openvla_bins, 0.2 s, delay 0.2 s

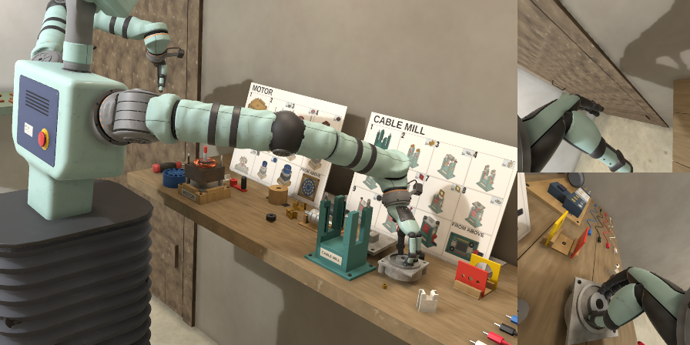R 328 188 1282, -5 95 32, 24 32 -92, 29, tips 13 19 104, 18 60 105, 3 61 105. L -323 -283 1904, -6 95 31, 12 32 -94, 81, tips 13 10 103, 18 -89 104, 3 -90 105. Base. Camera 612, 6 -95 -32

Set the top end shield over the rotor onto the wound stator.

129 128 129 129 127 130 44 128 131 127 128 126 127 128 128 128 128 128 128 128 128 128 255 128 128 128 128 128 128 128 128 128 128 128 128
